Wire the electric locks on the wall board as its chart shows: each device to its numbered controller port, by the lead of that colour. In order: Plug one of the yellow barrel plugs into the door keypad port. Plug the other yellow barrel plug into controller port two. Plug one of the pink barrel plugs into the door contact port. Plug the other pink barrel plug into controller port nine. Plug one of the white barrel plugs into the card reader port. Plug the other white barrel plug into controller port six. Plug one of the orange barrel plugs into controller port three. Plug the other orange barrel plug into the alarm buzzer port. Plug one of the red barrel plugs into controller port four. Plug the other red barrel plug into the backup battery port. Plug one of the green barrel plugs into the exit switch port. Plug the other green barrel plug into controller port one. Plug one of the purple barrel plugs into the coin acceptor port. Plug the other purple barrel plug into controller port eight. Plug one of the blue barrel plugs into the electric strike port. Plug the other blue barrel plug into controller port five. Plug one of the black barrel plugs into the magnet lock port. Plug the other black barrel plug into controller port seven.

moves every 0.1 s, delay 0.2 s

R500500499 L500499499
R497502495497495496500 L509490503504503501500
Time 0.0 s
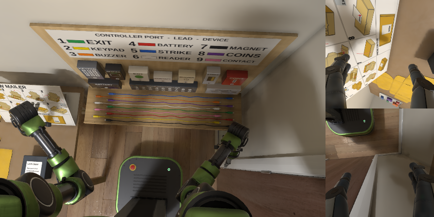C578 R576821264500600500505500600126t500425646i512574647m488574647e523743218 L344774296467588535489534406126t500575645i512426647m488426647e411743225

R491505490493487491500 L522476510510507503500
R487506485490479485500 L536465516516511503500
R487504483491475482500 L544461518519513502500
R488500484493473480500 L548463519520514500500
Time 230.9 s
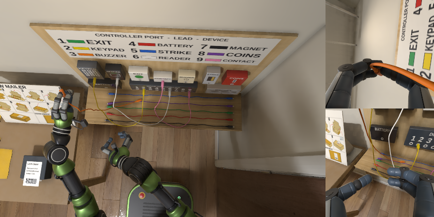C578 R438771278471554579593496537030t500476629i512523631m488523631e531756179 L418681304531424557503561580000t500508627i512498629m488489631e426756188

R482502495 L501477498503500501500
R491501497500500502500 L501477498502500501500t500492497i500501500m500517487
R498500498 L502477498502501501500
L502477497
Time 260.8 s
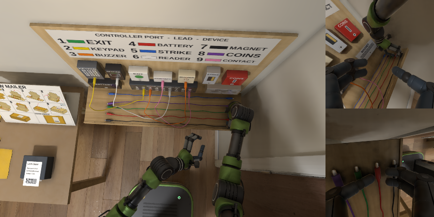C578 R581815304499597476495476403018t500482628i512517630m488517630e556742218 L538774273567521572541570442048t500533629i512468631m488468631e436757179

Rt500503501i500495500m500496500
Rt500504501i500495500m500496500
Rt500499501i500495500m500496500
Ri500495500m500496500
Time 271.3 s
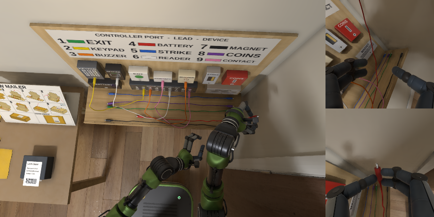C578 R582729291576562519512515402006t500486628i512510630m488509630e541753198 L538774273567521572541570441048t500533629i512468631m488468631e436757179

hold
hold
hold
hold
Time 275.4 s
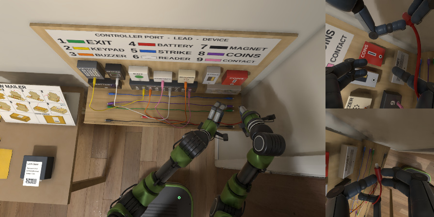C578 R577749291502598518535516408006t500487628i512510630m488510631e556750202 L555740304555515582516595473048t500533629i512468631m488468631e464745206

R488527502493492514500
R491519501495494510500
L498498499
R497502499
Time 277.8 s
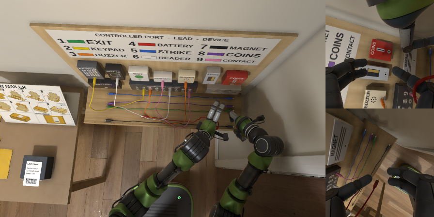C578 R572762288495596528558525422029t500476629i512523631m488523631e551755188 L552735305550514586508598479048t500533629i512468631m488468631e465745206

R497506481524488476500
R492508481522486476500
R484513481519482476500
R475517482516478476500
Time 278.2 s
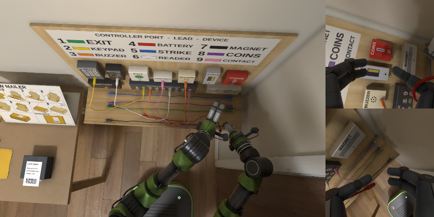C578 R572763283512585552574528438029t500476629i512523631m488523631e544757173 L552735305550514586508598479048t500533629i512468631m488468631e465745206

R468521482514474478500
R465523483514473479500
R464525483515472481500
R469520486513477485500
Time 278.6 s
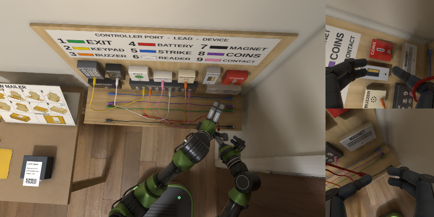C578 R566768277518568571591515463029t500476629i512523631m488523631e535757156 L552735304550514586508598479048t500533629i512468631m488468631e465745206

R480512491509485491500
hold
R497501498
hold
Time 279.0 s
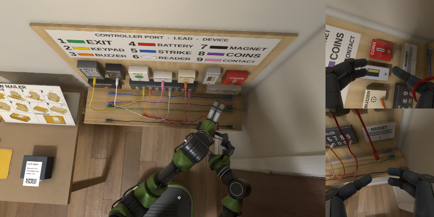C578 R555775273508553584600501491029t500476629i512523631m488523631e531754147 L552735304550514586508598479048t500533629i512468631m488468631e466745206

hold
hold
hold
hold
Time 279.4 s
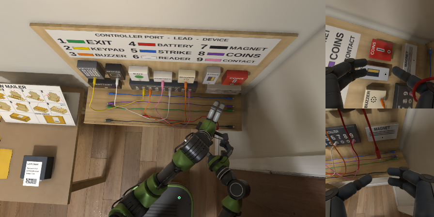C578 R555775273507553585600500492029t500476629i512523631m488523631e531754147 L552735305550514586508598479048t500533629i512468631m488468631e466745206

R499495507500500497500i500499499
R499492515501500494500m500499500
R499490521502500492500
R499490521502500492500
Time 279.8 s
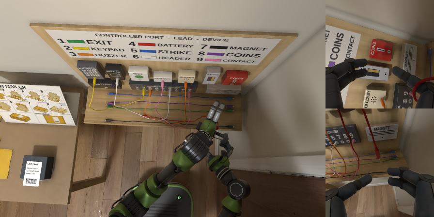C578 R555775274508553585600499492029t500476629i512522631m488523631e532755148 L552735304550514586508598479048t500533629i512468631m488468631e465745206

R499492515501501494500
R499495507
hold
hold
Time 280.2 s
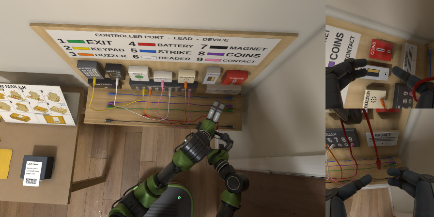C578 R555772281512550585599491491029t500476629i512522630m488522630e535756152 L552735305550514586508598479048t500533629i512468631m488468631e466745206

hold
hold
R498500507501499496500t500501500m500499500
R497501513501499494500t500505498i500497499m500496499
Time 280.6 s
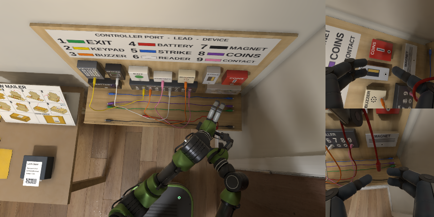C578 R555772281513550585599490491029t500476629i512522630m488522630e535756152 L552735304550514586508598479048t500533629i512468631m488468631e465745206

R498500516501499494500t500502500i500499500m500499500
R499500515t500505498i500496499m500496499
R500499514t500499501i500501501m500501500
R500499512t500498501i500501501
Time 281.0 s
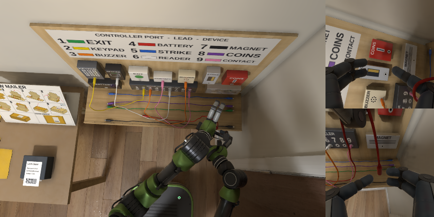C578 R555772284514549586599485492024t500479628i512520630m488520630e536756154 L552735305550514586508598479048t500533629i512468631m488468631e465745206

R500499508m500502501
hold
hold
Rt500504500i500496500m500496500
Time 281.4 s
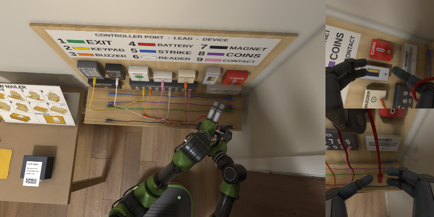C578 R555772289515549586598484492025t500478629i512521630m488521630e538757158 L552735305550514586508598479048t500533629i512468631m488468631e466745206

Ri500495500m500495500
Rt500505500i500495500m500495500
Rt500505500i500495500m500495500
Rt500505500i500495500m500495500
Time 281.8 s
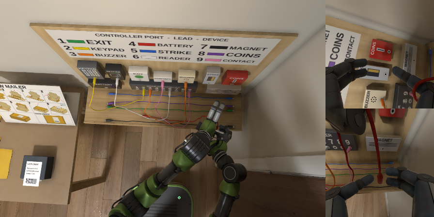C578 R555772289515549586598484492020t500481629i512518631m488518631e538757158 L552735305550514586508598479048t500533629i512468631m488468631e465745206

Rt500505500i500495500m500495500
Rt500505500i500495500m500495500
Rt500505500i500495500m500495500
Rt500501500i500499500m500499500
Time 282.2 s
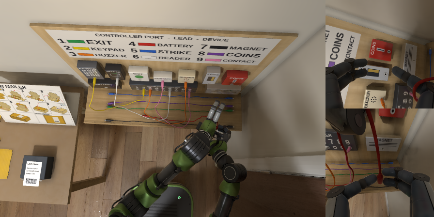C578 R555772289515549586598484492009t500487629i512512631m488513631e538757158 L552735305550514586508598479048t500533629i512468631m488468631e465745206

Rt500505496i500496497m500496497
Rt500511492i500492495m500491494
Rt500515489i500489493m500488492
Ri500489494m500488493
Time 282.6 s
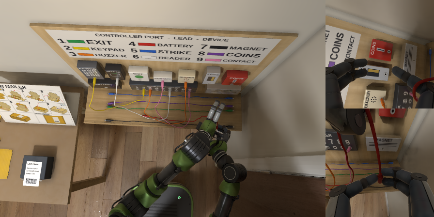C578 R555772289515549586598484492005t500488630i512510631m488511631e538757158 L552735305550514586508598479048t500533629i512468631m488468631e465745206

Ri500490494
Rt500511494m500487493
hold
hold
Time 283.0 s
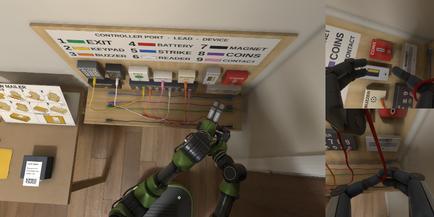C578 R555772289515549586598484492000t500492626i512506629m488511631e538757158 L552735305550514586508598480048t500533629i512468631m488468631e465745206

hold
Lt500510512i500492511m500492511
Lt500520518i500487515m500487515
Lt500518516
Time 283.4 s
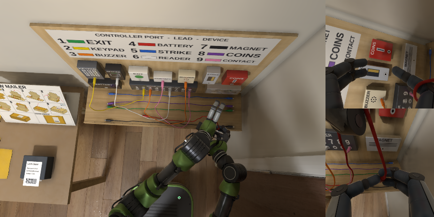C578 R555772289515549586598484492000t500493626i512506629m488512631e538757158 L552735305550514586508598480049t500533630i512467631m488467631e465745206

Lt500508509i500492506m500492506
hold
Lt500497501m500498501
Lt500496500
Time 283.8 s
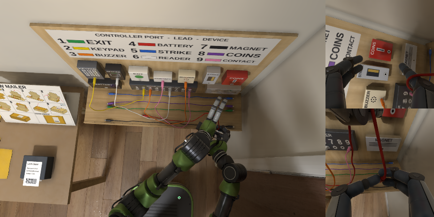C578 R555772289515549586598484492000t500493626i512506629m488512631e538757158 L552735305550514586508598480083t500554648i512454645m488454646e465745206

Lt500496499
Lt500496498
hold
Lt500497498
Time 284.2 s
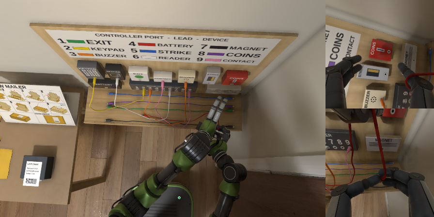C578 R555772289515549586598484492000t500493626i512506629m488512631e538757158 L552735304550514586508598480081t500550648i512452646m488452646e465745206

hold
hold
Lt500499499
Lt500500499
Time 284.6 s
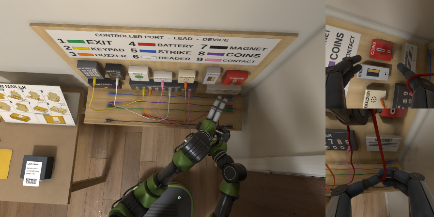C578 R555772289515549586598484492000t500493626i512506629m488512631e538757158 L552735305550514586508598480079t500548646i512452646m488452646e465745206

hold
L494502498496498498500
L486509497487494495500
L478515496480491493500t500501500
L473518496475489492500
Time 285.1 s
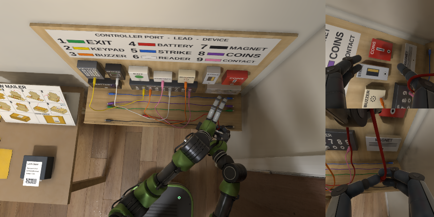C578 R555772289515549586598484492000t500493626i512506629m488512631e538757158 L551736304549515586510597477079t500548645i512452646m488452646e465745206

L471520496474489491500
L470520495473489491500
R500493500505498496500 L469522493474489490500
R504482501512494489500 L469523488476488488500
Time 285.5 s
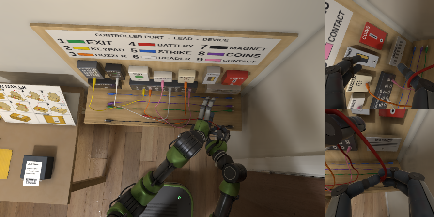C578 R555772289515549586598484492000t500493626i512506629m488512631e538757158 L542743303540538584525583451080t500549645i512452646m488452646e462746208

R507472502518491482500 L471525482480486485500
R509467502522489478500 L473525476484484481500
R510466502523489476500 L475525473487483479500t500500501
R510466503523490476500 L476524471488483478500
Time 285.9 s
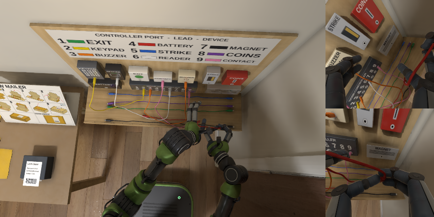C578 R557764290514531594595469496000t500493626i512506629m488512631e537757157 L532752298535552578546563438080t500549645i512452646m488452646e456749204

R511466504523491475500 L478523471488483478500
R511466504523492475500 L479523471488483478500
R511465504523492474500 L479523472488483479500
R510465504522493474500 L479523473487484479500
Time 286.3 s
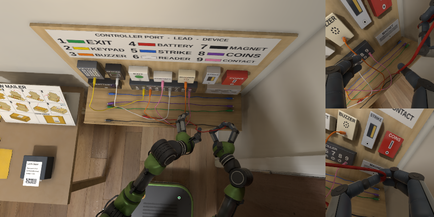C578 R561752292507501600583445495000t500493626i512505629m488512631e537757158 L524760288532554578572539443081t500549646i512452646m488452646e445755192

R510463504522495474500 L482518478489487482500t500493496i500509494m500509494
R509461504523497474500 L489510486t500489490i500513489m500512489
R508458504523499474500 L495504493t500487486i500514485m500514485
R506455504523502474500 Lt500488488i500512490m500512490
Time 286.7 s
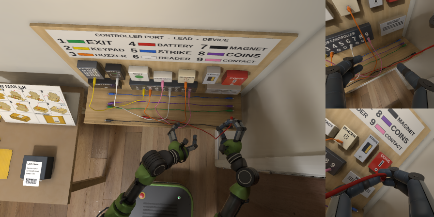C578 R564740293496474597564425483000t500493626i512505629m488512631e538757162 L519767281532557575586516452065t500543642i512460641m488461641e436757181

R505451504523504474500 Lt500489493i500511495m500511495
R504449503524506475500 Lt500494498i500505499m500505499
R503446503524508476500 Lt500498498i500501499m500501499
R502444503524510477500 Lt500496499i500503499m500503499
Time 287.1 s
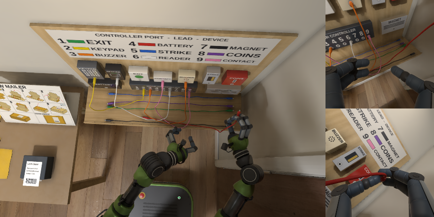C578 R566723295488452587539417459000t500493626i512505629m488512631e540758166 L518767281532557575587515452038t500529631i512474631m488474631e436757180

R501442503523511479500 L504500497500500499500t500497498i500502499m500502499
R501441502522511481500 L513502495500499498500t500495498i500504499m500504499
R501443501519510483500 L520503492500499497500t500498500i500502500m500502500
R501446500516508486500 L525503491500499497500t500499500i500501500m500501500
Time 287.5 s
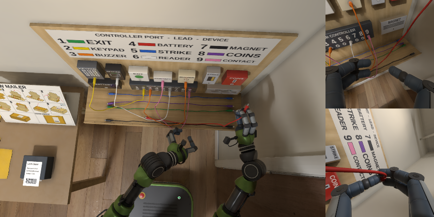C578 R567706296483435574515424437000t500493626i512505629m488512631e542758170 L519767280532557575587514452034t500526629i512475630m488475630e436757180

R500452500512505489500 L526504490500500496500t500500501
R500459499509503492500 L526503490500500496500
R499465499507502494500 L525504490499500496500
R499469498506501496500 L526503489499500496500
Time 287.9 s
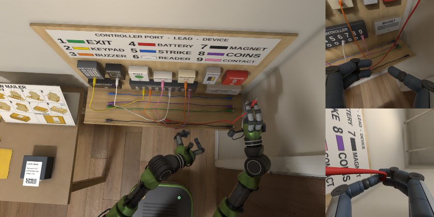C578 R567689296478426563498435424000t500493626i512505629m488512631e545757177 L528769278533556576588511453031t500524629i512477630m488477630e437757181

R499473498504501497500 L526504489499500496500
R499475498503500498500 L526503490500500496500
R499477498502500498500 L526504490500500496500
R499477498502499498500 L526503490500500496500
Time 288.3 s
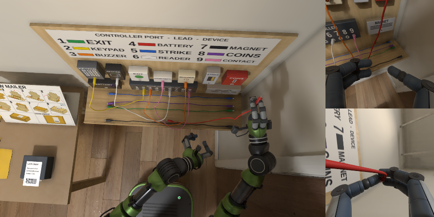C578 R567679296475423559494440420000t500493626i512505629m488512631e548756182 L537770275536555575588507453030t500524629i512477630m488477630e440757182

R499477498502499498500 L526504490500500496500
R499478498 L526503490500501496500
R498478497501499499500 L520503491500501496500
R498478497501499499500 L512501494
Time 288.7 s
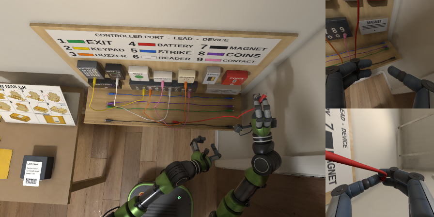C578 R567670296473422557493443418000t500493626i512505629m488512631e551755188 L547772271538554575589502454030t500524629i512477630m488477630e444756184

R498477497 L504499497500500499500
R498477498
R498476498501500499500
R498473497
